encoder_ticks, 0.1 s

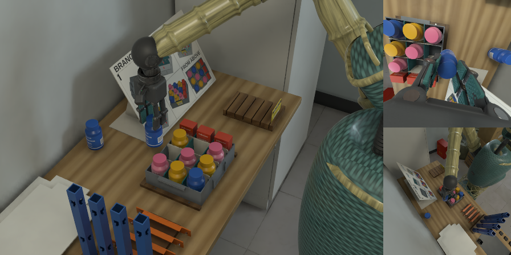R joints 140 3 53 94 -37 -66 -34, 658 167 194, 1 -1 -100, 100 9 1, 38. Torso joints 465. Base. Camera -201 927 1187, 50 -54 -67, -74 -67 -1
3640,2077,2651,3119,1632,1301,1664,38,465,0,0,2048

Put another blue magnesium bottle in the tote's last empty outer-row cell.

3664,2104,2671,3178,1629,1303,1629,34,465,0,0,2048
